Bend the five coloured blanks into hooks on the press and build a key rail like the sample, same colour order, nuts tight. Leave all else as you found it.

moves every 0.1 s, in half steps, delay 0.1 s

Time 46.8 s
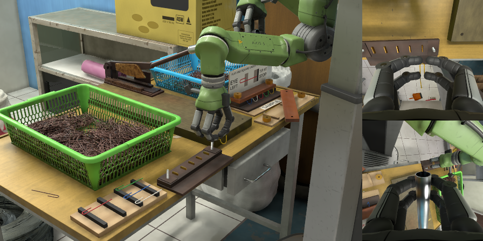C525 R550589580484577438435445448000t518494646i518503644m482504644r482496645e625578599 L523642526502600498565500576005t518513629i518492628m482489630r482511630e593583558

hold
hold
hold
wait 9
L493508503500498500500
L488518509
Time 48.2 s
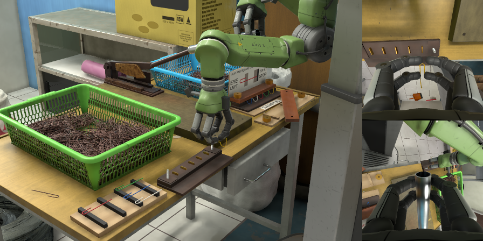C525 R550589580484577438435445448000t518494646i518503644m482504644r482496645e625578599 L523643526502600498565500576005t518513629i518492628m482489630r482511630e593584558

L479530515499498497500
L475538518499498497500
L480536514
L489530507
L498520503
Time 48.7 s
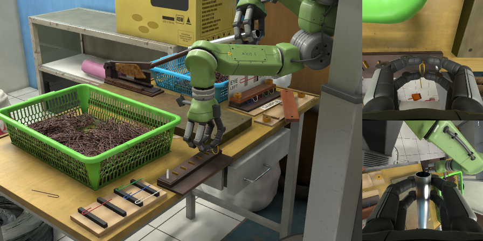C525 R550589580484577438435445448000t518494646i518503644m482504644r482496645e625578599 L518651529503600498564500577005t518513629i518492628m482489630r482511630e590587551

L500514500
L501512498
L501510498
L501506498
hold
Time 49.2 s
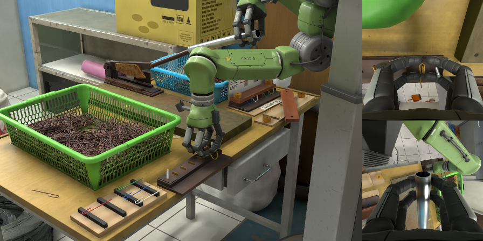C525 R550589580484577438435445448000t518494646i518503644m482504644r482496645e625578599 L518655530503600498564500577005t518513629i518492628m482489630r482511630e590588551

Le497526501
hold
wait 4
Li500498501m500501499r500499499
Lt500500501i500496502m500499501r500501500
Li500495502m500498501r500502500
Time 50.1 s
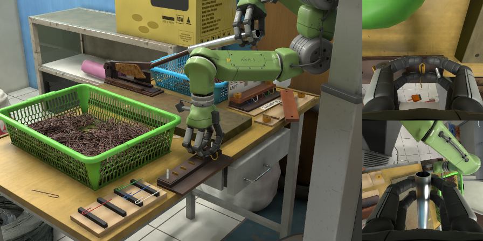C525 R550589580484577438435445448000t518494646i518503644m482504644r482496645e625578599 L518655530503600498564500577005t518513629i518492628m482489630r482511630e590590551

Lt500500502r500502501
Li500498501
hold
L501494498t500504501i500497500m500496500r500503500
L501482498t500505501i500497500e498506499
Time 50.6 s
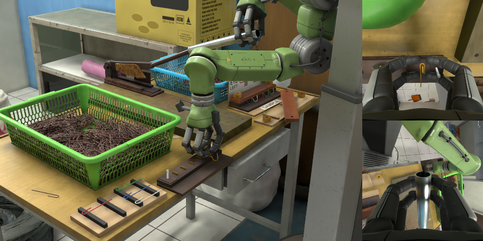C525 R550589580484577438435445448000t518494646i518503644m482504644r482496645e625578599 L518655530503600498564500577009t518512630i518487630m482488630r482513631e590590551

L499462495500496500500m500497500e495508501
L496440488500490500500t500501499e486506503
L484428469502476501500r500501500e464500509
L466434440502454504500e434502509
L448450417501438505500
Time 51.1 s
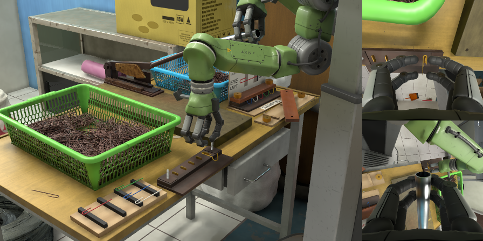C525 R550589580484577438435445448000t518494646i518503644m482504644r482496645e625578599 L516643527502600498557500582016t518517630i518484630m482484630r482516631e587591552

L433472406501430505500
L424488405499430506500
L419496406498430508500
L418500408496430507500
L417500410496430507500
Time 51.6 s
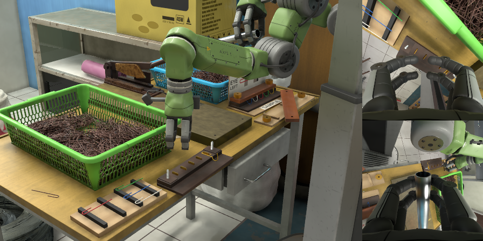C525 R550589580484577438435445448000t518494646i518503644m482504644r482496645e625577599 L499637504498600499502501600016t518516630i518484630m482484630r482516631e563591546

L417500410497430510500
L418500411497430510500
L424500417496434507500
L431500428496444507500
L445500444496456507500
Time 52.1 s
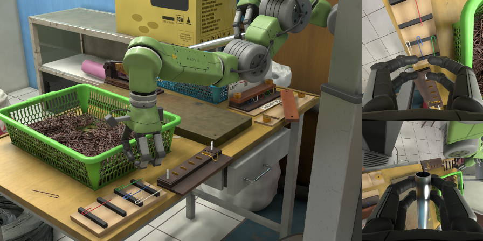C525 R550589580484577438435445448000t518494646i518503644m482504644r482496645e625577599 L478637481494600495443501582016t518516630i518484630m482484630r482516631e542588530

L462502458497468505500
L476500474498480503500
hold
hold
L502500501499500502500
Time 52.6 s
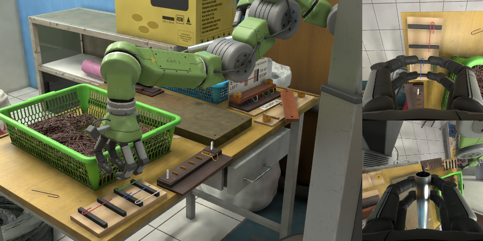C525 R550589580484577438435445448000t518494646i518503644m482504644r482496645e625577599 L469637471493599492424500565016t518516630i518484630m482484630r482516631e533586523

hold
hold
L502512501
L502528501e502516501
Re497498501 L501548498e502524504
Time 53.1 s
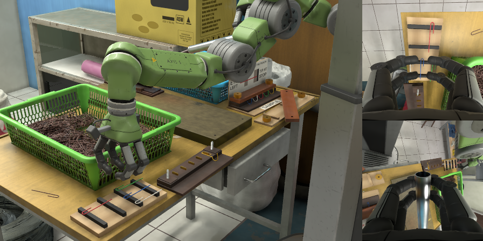C525 R550589580484577438435445448000t518494646i518503644m482504644r482496645e625577599 L469638471493599492424500565016t518516630i518484630m482484630r482516631e534586523

L501558498497502501500
R501496498 L501554498
L502546501
L503536499
L503526499
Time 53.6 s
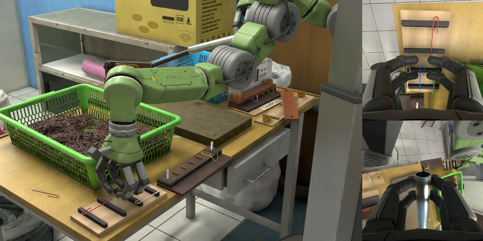C525 R550589580484577438435445448000t518494646i518503644m482504644r482496645e625577599 L469651471493599491424500565016t518516630i518484630m482484630r482516631e534591524

L503512499
hold
hold
Lt500497501i500503500m500502501r500498501
Lt500495501i500505500m500504501r500496501
Lt500495500m500504501r500496501
